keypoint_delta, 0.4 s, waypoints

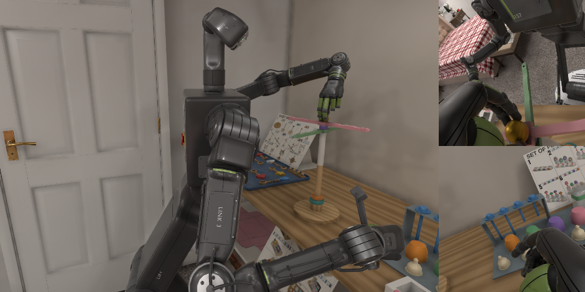R 391 413 661, 7 49 87, 100 -4 -6, 47, tips 15 4 125, 16 89 126, 6 43 74, -10 40 66, -21 39 60. L 395 184 1080, 0 100 -1, 53 1 84, 25, tips 15 -26 124, 24 -65 126, 6 -66 125, -10 -43 56, -22 -42 51. Base. Camera 1383, 0 27 96, 100 0 0

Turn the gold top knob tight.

R500500500505500499496500499t500500500i500500500m500500500r500500499l500500500 L500500498508500516491501489t500507500i500491500m500491500r500501501l500500500 B500500500
